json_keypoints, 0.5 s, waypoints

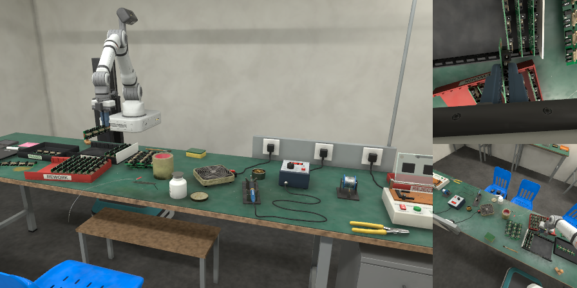R 226 -519 196, 0 -1 -100, 100 -3 0, 8. Base. Camera 1242 -1808 569, -30 91 -30, 95 31 0
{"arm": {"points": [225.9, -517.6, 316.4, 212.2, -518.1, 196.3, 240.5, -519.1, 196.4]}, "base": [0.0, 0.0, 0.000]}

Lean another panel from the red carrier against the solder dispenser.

{"arm": {"points": [226.3, -517.7, 316.4, 216.6, -518.4, 196.3, 236.8, -519.1, 196.4]}, "base": [110.2, 0.2, 0.003]}
